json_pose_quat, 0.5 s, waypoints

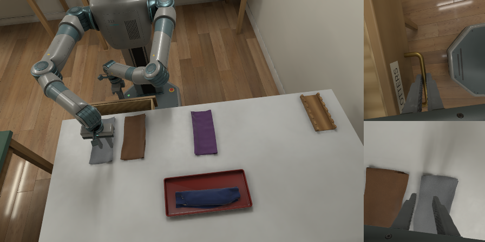R 758 -125 952, 0 -9 -100, -2 -100 9, 38. L 359 -106 757, 20 0 -98, -98 0 -20, 10. Base. Camera 1259 242 1934, -51 1 -86, 11 99 -6
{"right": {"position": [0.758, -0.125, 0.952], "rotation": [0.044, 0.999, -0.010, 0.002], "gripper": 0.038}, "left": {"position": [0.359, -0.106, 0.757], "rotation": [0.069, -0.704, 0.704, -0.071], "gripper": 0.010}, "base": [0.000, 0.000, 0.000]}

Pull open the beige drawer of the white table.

{"left": {"position": [0.274, -0.107, 0.756], "rotation": [0.041, -0.706, 0.706, -0.043], "gripper": 0.005}}
